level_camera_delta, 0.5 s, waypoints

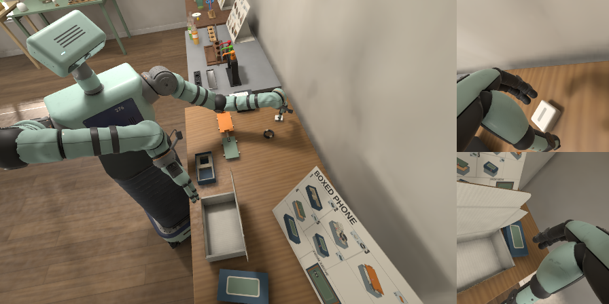R -184 597 320, 0 100 0, 62 0 -79, 81, tips 13 -10 103, 18 89 104, 3 90 105. L 219 830 867, -1 100 -1, -48 -2 -88, 56, tips 12 -5 105, 18 -73 106, 3 -74 105. Base. Camera 1692, -7 79 60, 100 9 0

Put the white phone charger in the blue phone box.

R500500500 L514500546502466499499t500500500i500500500m500500501 B500500500
